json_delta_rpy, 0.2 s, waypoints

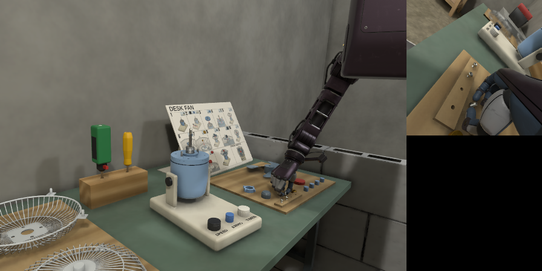R 270 -296 8, 3 -1 -100, 32 95 0, 6, tips 15 26 91, 15 53 92, 6 36 63, -8 34 55, -18 33 50. Base. Camera 75 569 363, 50 -85 -20, -86 -51 4

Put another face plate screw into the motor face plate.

{"arm": {"position": {"x": -0.8, "y": 0.6, "z": 0.3}, "rotation": {"roll": -0.3, "pitch": -0.2, "yaw": 0.0}, "grip": 0.02, "thumb": {"thumb_x": 0.0, "thumb_y": 5.0, "thumb_z": 0.0}, "index": {"index_x": 0.0, "index_y": -5.0, "index_z": 0.0}, "middle": {"middle_x": 0.0, "middle_y": 0.0, "middle_z": 0.1}, "ring": {"ring_x": 0.0, "ring_y": 0.2, "ring_z": -0.2}, "little": {"little_x": 0.1, "little_y": 0.0, "little_z": 0.1}}, "base": {"forward": 0.1, "left": 0.0, "turn_left": 0.0}}
